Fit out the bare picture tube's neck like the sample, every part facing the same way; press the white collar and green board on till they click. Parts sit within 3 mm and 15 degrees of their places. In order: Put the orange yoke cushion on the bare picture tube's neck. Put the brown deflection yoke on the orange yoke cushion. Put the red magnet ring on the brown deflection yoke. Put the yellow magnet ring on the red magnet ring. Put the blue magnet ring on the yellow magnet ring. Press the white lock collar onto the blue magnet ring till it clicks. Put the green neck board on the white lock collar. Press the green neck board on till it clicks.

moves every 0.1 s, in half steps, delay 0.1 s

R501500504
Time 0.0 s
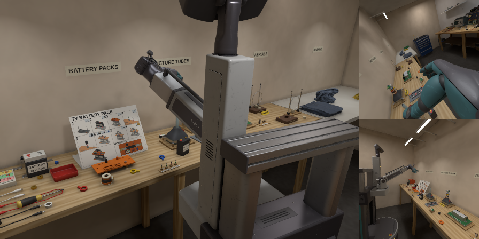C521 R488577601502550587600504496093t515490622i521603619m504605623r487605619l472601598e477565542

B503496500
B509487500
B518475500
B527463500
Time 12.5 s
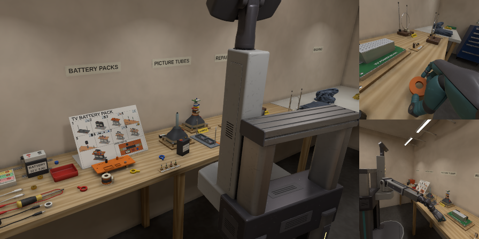C521 R635691697467587536573500568025t516517607i516579606m507534579r492529571l483531564e626644634

R430428483
R411440479
R400450477
R395460474t501503499r500500498
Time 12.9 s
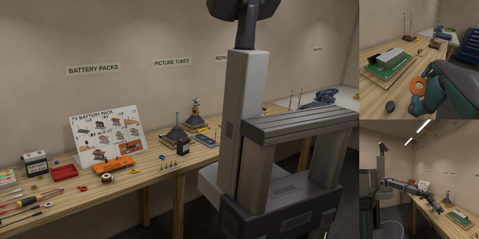C521 R618678692467587536573500568025t516517607i516579606m507534579r492529571l483531564e611632629

R392462473
R392466473
R392466473499498503500
R393466475
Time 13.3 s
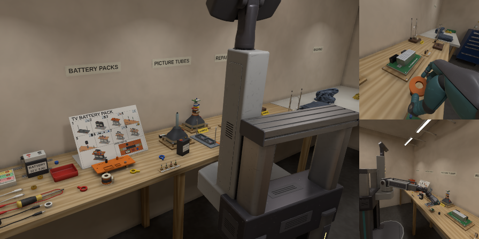C521 R596670686467587536573500568024t517517607i516579606m507534579r492530571l483531563e593626622

R391466476
R390466474
R392466473
R393466475
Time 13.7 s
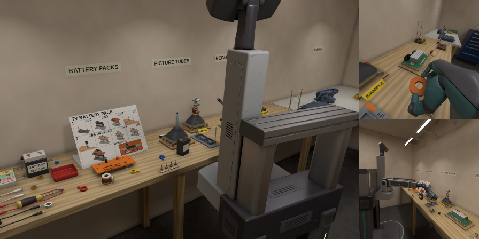C521 R574662680467587536573500568024t517517607i516579606m507534579r492530571l483531563e574620616

R393466475
R392466473
R392466473
R392468473
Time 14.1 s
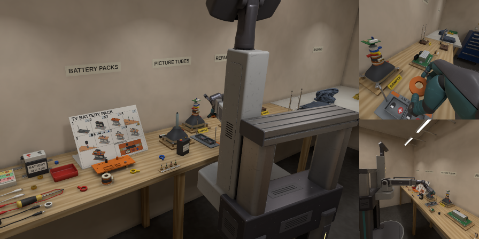C521 R552655674467587536573500568024t517517607i516579606m507534579r492530571l483531563e556614611

R393468475
R393470475
R393474475
R395478474
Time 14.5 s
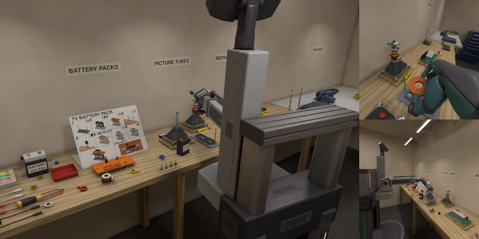C521 R530649669467587536573499568024t517517607i516579606m507534579r492530571l483531563e538609607

R399484475
R414488480
R431494485
R454498491
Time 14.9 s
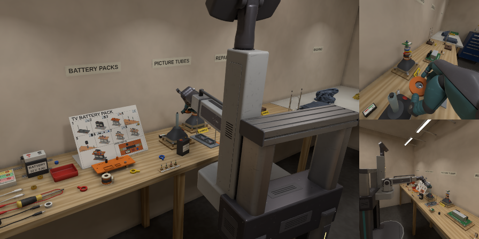C521 R511646664467587536573499568024t517517607i516579606m507534579r492530571l483531563e523606603

R475500494
R489500498498498501500
hold
hold
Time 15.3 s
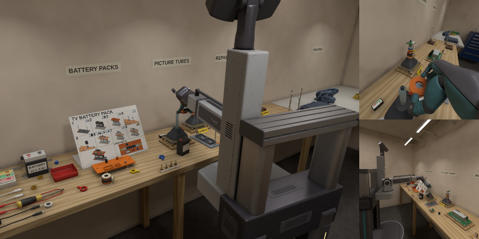C521 R508646663467587536573500569024t517517607i516579606m507534579r492530571l483531563e520606603

hold
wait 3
R503500503
hold
hold
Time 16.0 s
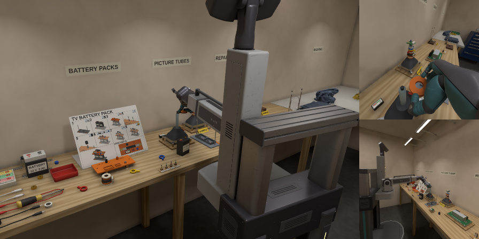C521 R508646663467587535573500569024t517517607i516579606m507534579r492530571l483531563e521606603

hold
R493502505
R484502510501500502500
R472502517
R464504519
